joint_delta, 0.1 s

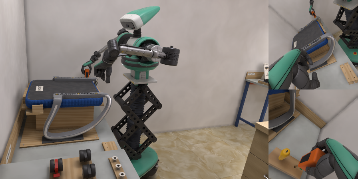R joints 48 113 -88 102 137 -14 -46, 300 -586 228, -1 0 -100, 100 -4 -1, 36, tips 15 17 124, 22 68 126, 5 69 125, -12 64 121, -27 63 110. L joints 58 96 -49 93 131 -89 -81, 365 446 437, 1 0 -100, -16 99 0, 13, tips 17 -27 106, 17 -66 107, 6 -43 74, -10 -41 65, -21 -39 59. Torso joints 293. Base. Camera 622 1466 739, -37 -88 -30, -93 36 10

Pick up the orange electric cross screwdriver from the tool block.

R490557564538481438526485t502533490i499480493m500489496r501496499l500500500 L500501499500501500498501t500500500i500500500m500500500l500500499 B500500500
